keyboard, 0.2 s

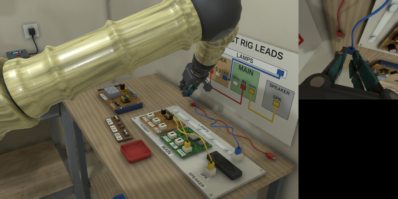R 150 546 1107, -19 80 57, -92 6 -39, 17. Base. Camera 645, 0 47 88, 100 1 0

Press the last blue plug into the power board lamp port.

> a10 r19 s25 k3 e1 l7 x17
